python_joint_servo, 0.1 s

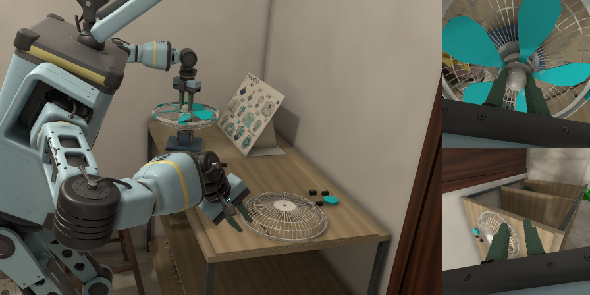R joints 83 75 -72 130 55 -56 127, 476 -291 174, 56 22 -80, -72 -33 -60, 23. L joints 40 88 -19 86 88 -88 49, 390 634 178, 0 0 -100, 80 -60 0, 29. Torso joints 439. Base. Camera 262 -1235 754, 14 92 -37, 99 -13 7
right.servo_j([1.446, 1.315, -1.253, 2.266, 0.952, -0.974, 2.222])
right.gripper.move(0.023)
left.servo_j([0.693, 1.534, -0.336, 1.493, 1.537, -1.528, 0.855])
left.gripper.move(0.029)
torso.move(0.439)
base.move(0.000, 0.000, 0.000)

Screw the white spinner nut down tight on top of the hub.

right.servo_j([1.446, 1.312, -1.253, 2.265, 0.952, -0.976, 2.223])
left.servo_j([0.688, 1.533, -0.330, 1.485, 1.542, -1.521, 0.356])
left.gripper.move(0.000)
